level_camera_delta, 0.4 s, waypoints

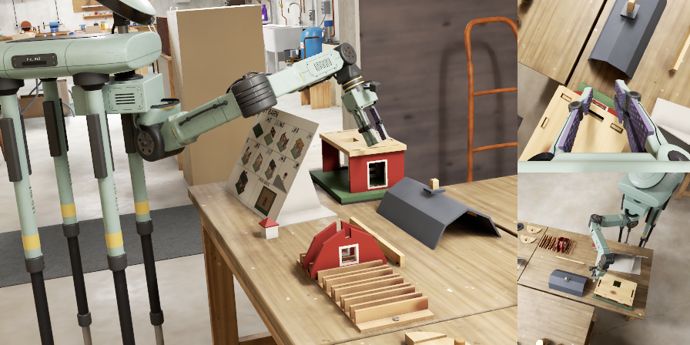R 308 419 1853, 36 90 -25, -75 12 -65, 36. Base. Camera 614, -2 26 97, 100 7 0

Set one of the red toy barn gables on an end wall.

R473500353490460483494 B500500500
